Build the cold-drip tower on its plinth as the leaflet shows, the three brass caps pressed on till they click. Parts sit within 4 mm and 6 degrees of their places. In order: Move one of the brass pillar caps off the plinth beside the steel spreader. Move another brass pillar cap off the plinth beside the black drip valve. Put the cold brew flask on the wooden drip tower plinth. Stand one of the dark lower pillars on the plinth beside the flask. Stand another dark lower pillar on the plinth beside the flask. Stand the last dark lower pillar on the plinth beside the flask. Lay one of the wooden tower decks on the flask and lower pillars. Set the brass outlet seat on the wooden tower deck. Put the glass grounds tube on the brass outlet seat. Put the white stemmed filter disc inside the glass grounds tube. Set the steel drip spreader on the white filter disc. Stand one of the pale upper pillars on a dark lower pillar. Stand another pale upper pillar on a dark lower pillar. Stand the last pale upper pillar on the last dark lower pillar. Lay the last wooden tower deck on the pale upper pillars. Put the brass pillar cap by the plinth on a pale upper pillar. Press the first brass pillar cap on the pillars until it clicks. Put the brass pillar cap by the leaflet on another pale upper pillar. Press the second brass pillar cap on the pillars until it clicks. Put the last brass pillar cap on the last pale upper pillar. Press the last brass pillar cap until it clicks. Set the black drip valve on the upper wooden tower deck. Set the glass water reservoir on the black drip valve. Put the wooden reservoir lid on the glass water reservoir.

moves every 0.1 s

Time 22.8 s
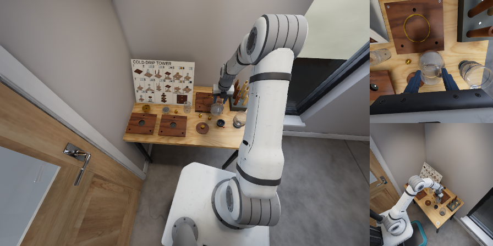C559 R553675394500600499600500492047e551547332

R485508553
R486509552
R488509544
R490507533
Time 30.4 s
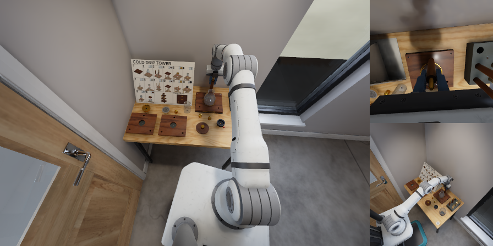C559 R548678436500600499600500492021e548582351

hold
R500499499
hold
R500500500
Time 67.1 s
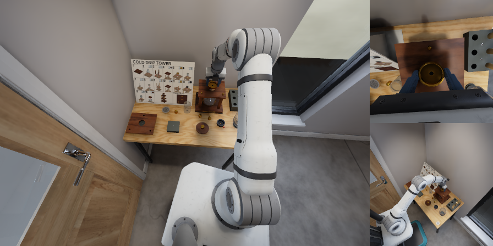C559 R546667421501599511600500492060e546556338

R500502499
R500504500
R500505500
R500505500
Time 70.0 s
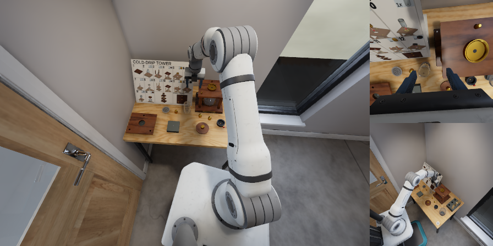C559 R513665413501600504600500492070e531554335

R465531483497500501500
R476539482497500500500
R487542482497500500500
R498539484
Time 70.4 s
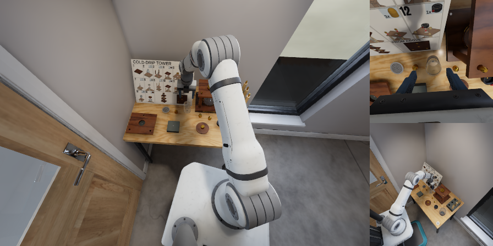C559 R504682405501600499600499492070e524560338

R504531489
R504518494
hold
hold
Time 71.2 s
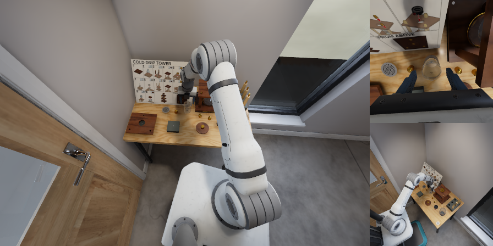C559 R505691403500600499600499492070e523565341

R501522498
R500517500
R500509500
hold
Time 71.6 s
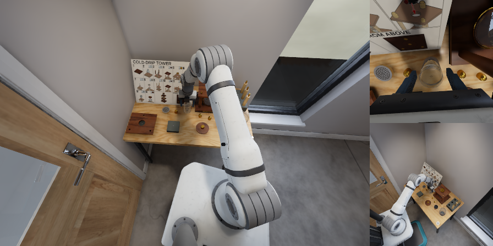C559 R505697403500600499600499492070e522569343

hold
R500499500500500500476
hold
hold
hold
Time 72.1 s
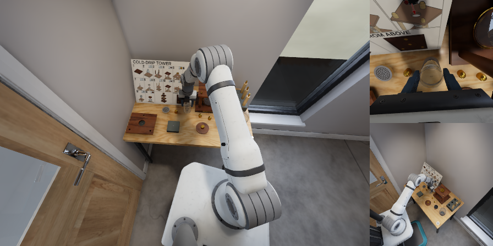C559 R505697403500600499600499492050e522569343

hold
hold
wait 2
R500484500
R500468501
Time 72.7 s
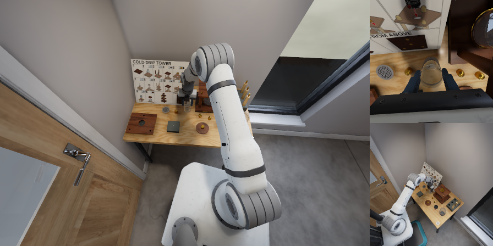C559 R505693403500600499600500492049e523568342

R500455503
R500451505
R502449509
R504449512
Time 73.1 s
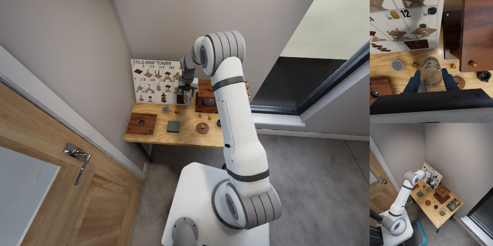C559 R506672406500600499600500492049e525557336

R509451516
R515455518
R525462519
R534469520
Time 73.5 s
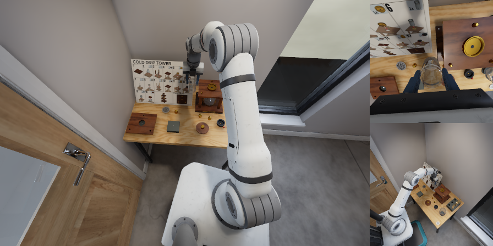C559 R514654414500600499600500492049e530552334

R542479518
R547489515
R549499511
R548505507
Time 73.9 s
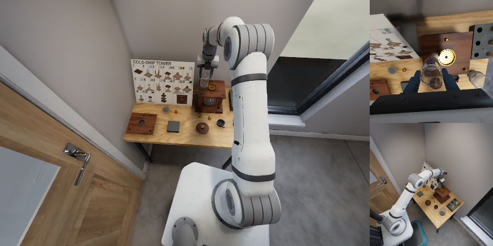C559 R534650420500600499600500492049e540552336

R541508504
R531507502
R517504501
hold
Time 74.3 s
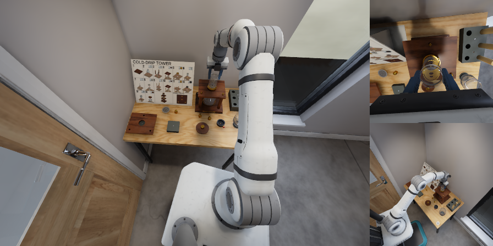C559 R546653421500600499600500492049e546554337

hold
hold
hold
R500502500
R500504500
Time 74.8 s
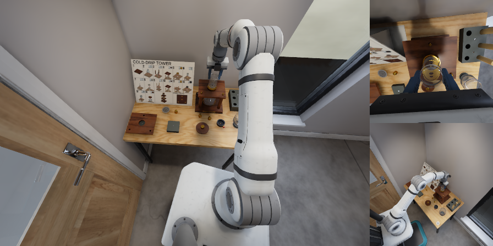C559 R546653421500600499600500492049e546554337

R500504500
R500504500
R499504500
R499504500
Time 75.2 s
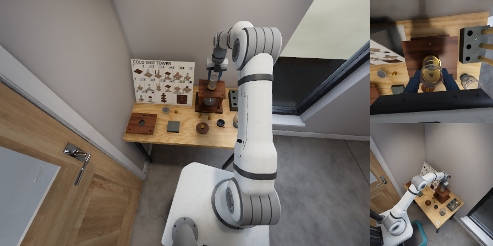C559 R546655421500600499600500492049e546555338

R500504499
R500504499
R500502500
hold
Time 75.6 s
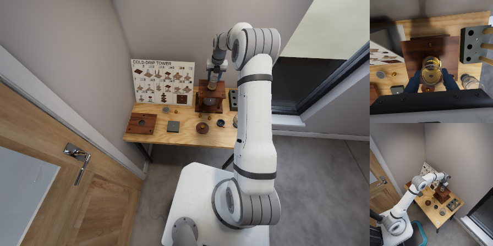C559 R545657421500600499600500492049e546556338

hold
R500501500500500500511
hold
hold
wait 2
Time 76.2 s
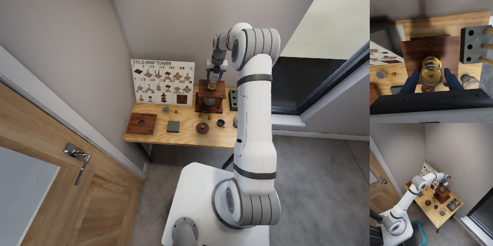C559 R545657421500600499600500492060e546556338

hold
hold
hold
R501485499
R503472495
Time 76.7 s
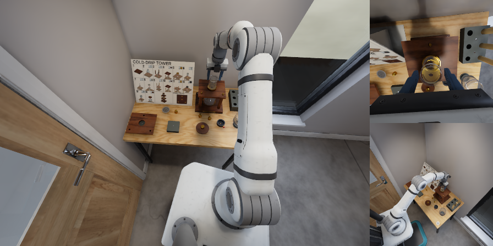C559 R546653421500600499600500492060e546555337

R513474481
R523484467500500500471
R529491460
R530496457
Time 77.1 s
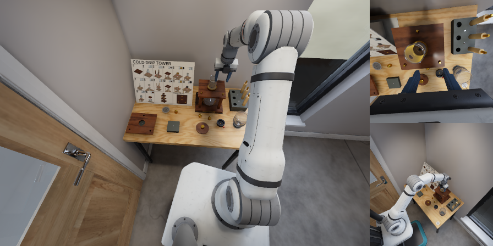C559 R556647407500600499600500492049e550543328

R531502457
R531507458
R530513459
R529519460
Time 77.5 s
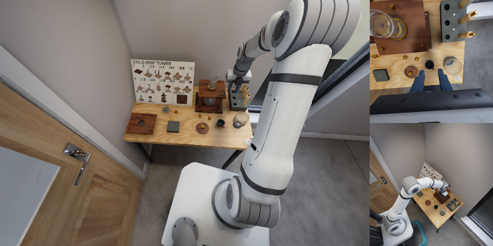C559 R569651389500600499600500492031e556534318

R528525463
R527529465
R526532467
R525534468
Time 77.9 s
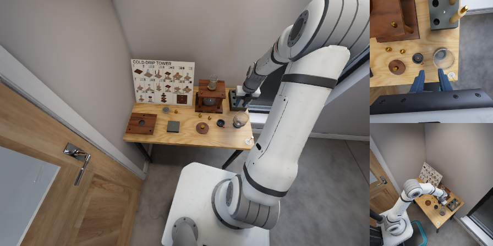C559 R580664373500600499600500492031e563534315

R525534468
R525533467
R525531466
R525531464
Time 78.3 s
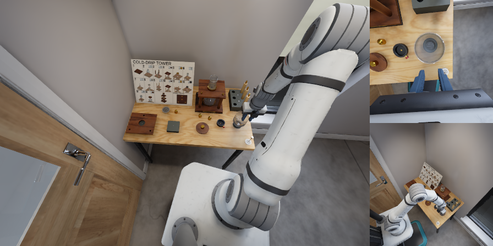C559 R591678359500600499600500492031e572537317

R525529463
R524526463
R520522467
R514519472
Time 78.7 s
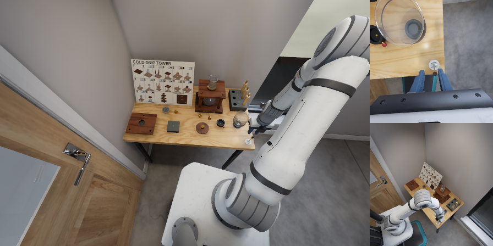C559 R601689344499600499600501492031e583542317

R507511484
hold
hold
hold
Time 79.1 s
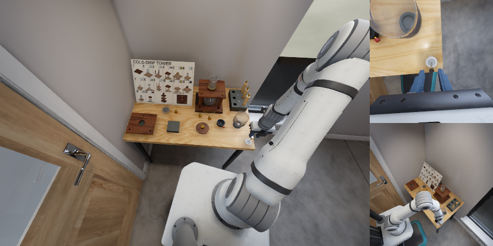C559 R602691341500600499600500492031e586544317

R500507500
R500513500
R500514500
R500511500
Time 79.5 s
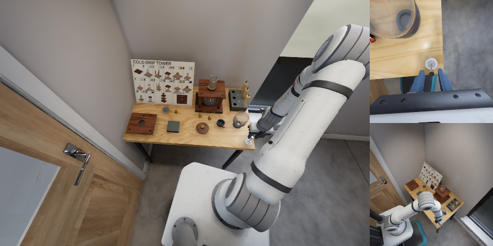C559 R602696341500600499600500492031e588547319

R500506500
hold
hold
R499499500500500500479
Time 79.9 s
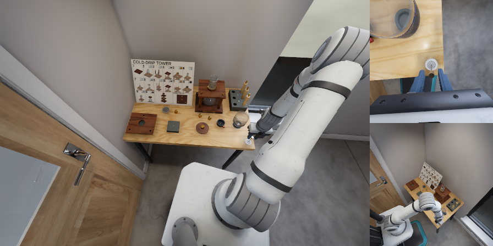C559 R602697341500600499600500492031e588548320

hold
R500500500
hold
hold
hold
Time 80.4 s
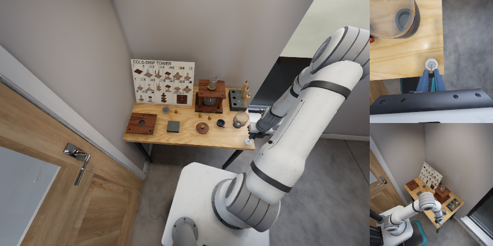C559 R602697341500600499600500492012e588548320

hold
hold
R498485501
R496469503
R490458508
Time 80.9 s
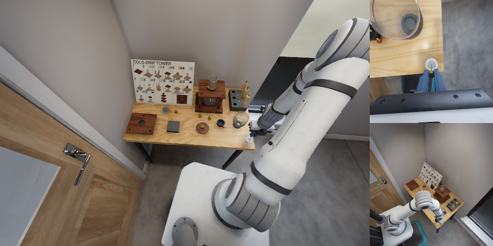C559 R600688342500600499600500491012e585543317

R484456513
R479457518
R476459522
R474461525
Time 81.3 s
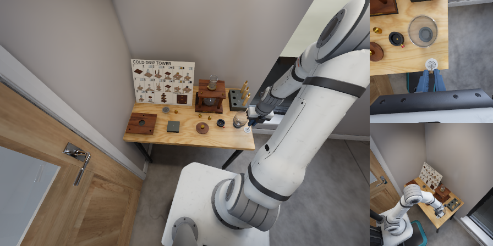C559 R591670351500600499600500492012e573531309

R474464527
R473466528
R473467530
R473469532
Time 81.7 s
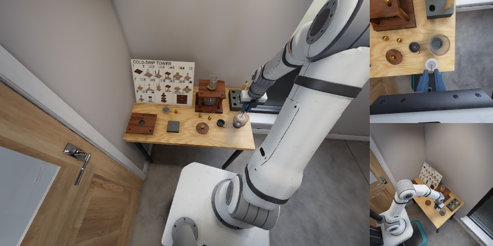C559 R579655364500600499600500492012e563526305

R473471533
R473471534
R474472535
R475474537
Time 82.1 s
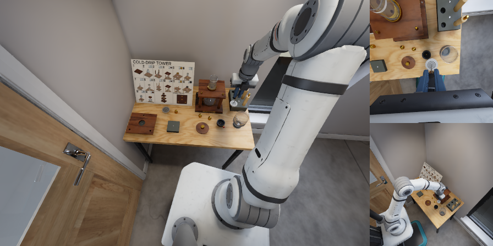C559 R568642379500600499600500492012e556526306

R475476539
R475478540
R476480541
R478484543
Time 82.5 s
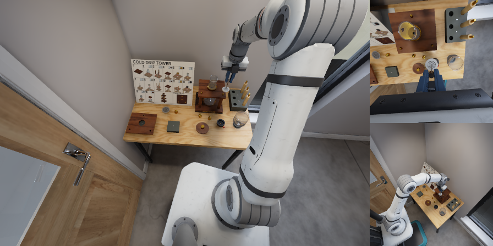C559 R557633396500600499600499492012e552530313

R479488545
R479493546
R479499545
R481504537
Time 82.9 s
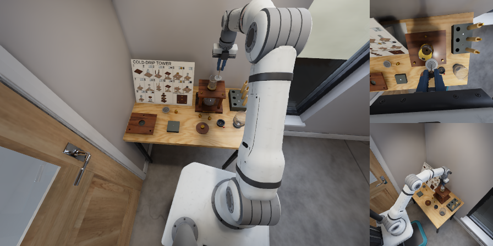C559 R548631416500600498600499492012e548541326

R485507527
R492504514
hold
R500499500
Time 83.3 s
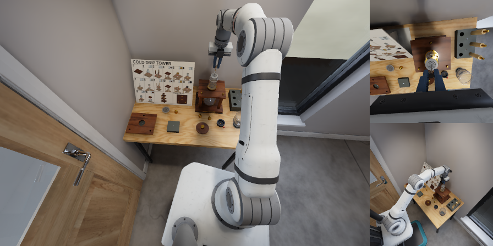C559 R545633421500600499600500492012e546548332

hold
R500501500
R501506500
R502512500
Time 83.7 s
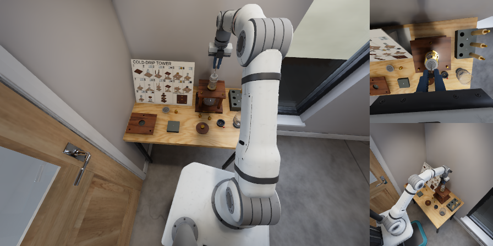C559 R545635421500600499600500492012e546548333

R501519500
R500523500
R500526500
R500526500
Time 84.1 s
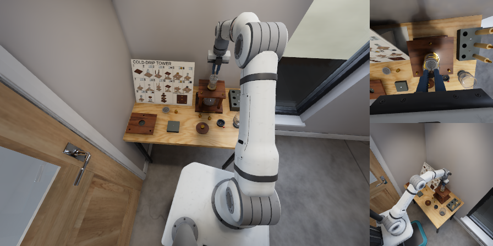C559 R546645421500600499600500492012e546551335

R500525500
R500523499
R500518499
R500512500
